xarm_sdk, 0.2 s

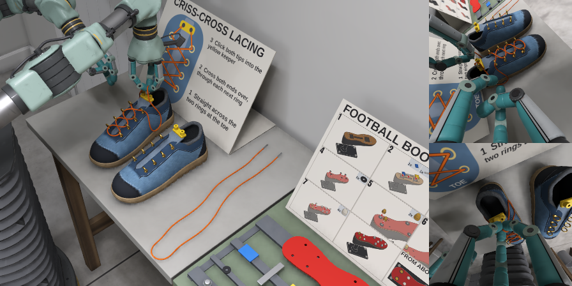R 597 50 153, -4 -4 -100, -48 -88 6, 0, tips 0 -4 145, 7 7 146, -7 6 146. L 503 121 142, 35 -68 -64, -91 -41 -6, 21, tips 0 -28 103, 12 -7 146, -12 -7 147. Base. Camera 399 -1036 1000, 24 68 -70, 94 -33 0
right.set_servo_cartesian([596.9, 49.6, 153.4, 176.7, 0.9, -28.8])
right.set_gripper_position(0)
right.move_thumb(0.0, -4.1, 144.5)
right.move_index(7.2, 7.2, 145.8)
right.move_middle(-6.8, 5.7, 145.7)
left.set_servo_cartesian([503.3, 120.8, 141.6, -174.3, -50.1, -70.1])
left.set_gripper_position(128)
left.move_thumb(0.0, -28.3, 102.5)
left.move_index(12.1, -7.0, 146.2)
left.move_middle(-12.2, -6.6, 146.8)
base.move(0.0, 0.0, 0.0)

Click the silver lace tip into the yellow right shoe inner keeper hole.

right.set_servo_cartesian([598.0, 24.1, 154.0, 176.6, 1.0, -31.4])
right.set_gripper_position(25)
right.move_thumb(0.0, 9.6, 135.7)
right.move_index(-10.5, -1.3, 134.9)
right.move_middle(10.1, -2.5, 134.7)
left.set_servo_cartesian([507.8, 100.0, 141.2, -174.4, -50.1, -72.2])
left.move_thumb(0.0, -28.4, 102.1)
left.move_index(12.2, -7.1, 146.2)
left.move_middle(-12.6, -6.6, 146.7)
base.move(0.0, 0.0, 1.6)
